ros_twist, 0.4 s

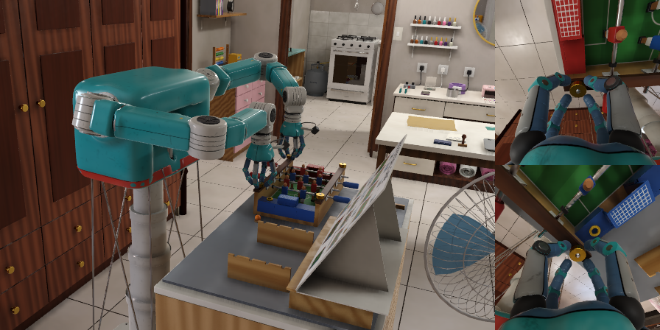R 370 68 109, 1 0 -100, 12 -99 0, 31, tips 0 -22 123, 22 0 124, 0 22 123, -22 0 123. L 349 379 107, 0 1 -100, 69 -72 -1, 31, tips 0 22 123, 22 0 123, 0 -22 123, -23 0 124. Base. Camera 963 -1267 675, -41 85 -33, 90 44 4

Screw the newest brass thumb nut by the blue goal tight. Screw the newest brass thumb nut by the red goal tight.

right_twist: {linear: {x: 0.001, y: 0.001, z: 0.001}, angular: {x: -0.04, y: 0.01, z: 2.05}}
right_gripper: {position: 0.031}
right_thumb: {thumb_x: 0.000, thumb_y: 0.000, thumb_z: 0.000}
right_index: {index_x: 0.000, index_y: 0.000, index_z: 0.000}
right_middle: {middle_x: 0.000, middle_y: 0.000, middle_z: 0.000}
right_ring: {ring_x: 0.000, ring_y: 0.000, ring_z: 0.000}
left_twist: {linear: {x: -0.001, y: 0.000, z: -0.001}, angular: {x: 0.01, y: -0.03, z: 2.06}}
left_gripper: {position: 0.032}
left_thumb: {thumb_x: 0.000, thumb_y: 0.000, thumb_z: 0.000}
left_index: {index_x: 0.000, index_y: 0.000, index_z: 0.000}
left_middle: {middle_x: 0.000, middle_y: 0.000, middle_z: 0.000}
left_ring: {ring_x: 0.000, ring_y: 0.000, ring_z: 0.000}
cmd_vel: {linear: {x: 0.000, y: 0.000}, angular: {z: 0.000}}
